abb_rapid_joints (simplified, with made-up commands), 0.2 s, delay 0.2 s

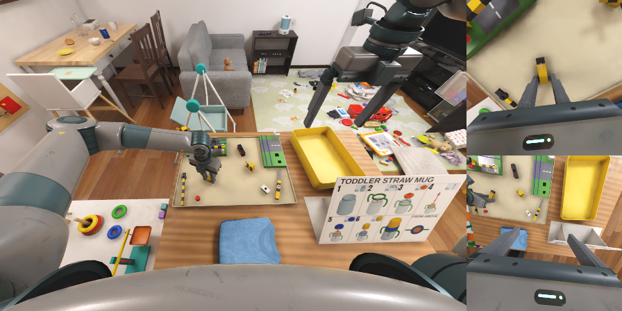R joints 120 57 -94 126 -64 97 -110, 444 -277 422, 0 0 -100, 0 -100 0, 128. L joints 74 30 -104 112 -112 75 -119, 497 105 25, 0 -1 -100, -42 -91 0, 34. Torso joints 720. Camera 130 -3 697, 60 -1 -80, -2 -100 0
T_ROB_R: MoveAbsJ [120.4,56.6,-94.4,125.7,-64.2,97.1,-109.8], v10, fine, tool0;
T_ROB_R: g_MoveTo 128.0;
T_ROB_L: MoveAbsJ [74.3,30.1,-104.1,111.7,-111.9,74.9,-118.6], v10, fine, tool0;
T_ROB_L: g_MoveTo 34.1;
Set_torso [720.0];

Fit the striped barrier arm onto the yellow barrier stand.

T_ROB_L: MoveAbsJ [75.2,30.3,-103.6,112.5,-110.8,75.8,-118.1], v20, fine, tool0;
T_ROB_L: g_MoveTo 33.8;
